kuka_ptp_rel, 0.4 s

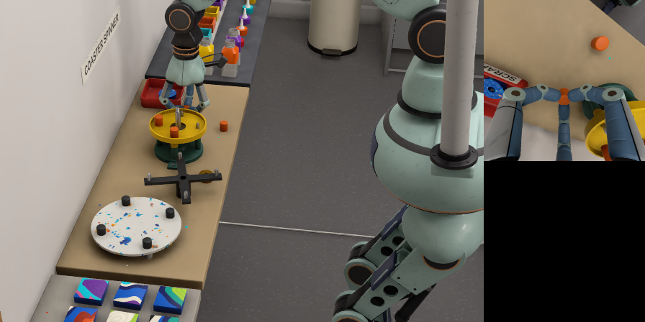R joints -1 43 95 0 35 -98, 522 10 840, 1 0 -100, -16 99 0, 13, tips 0 -15 132, 12 7 132, -13 7 132. Torso joints 291. Base. Camera -41 1542 1840, 22 -79 -57, -96 -28 2

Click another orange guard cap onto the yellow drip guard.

PTP_REL {A1 -4.40, A2 -7.96, A3 2.03, A4 -1.05, A5 5.68, A6 11.07}
GRIP(0.1)
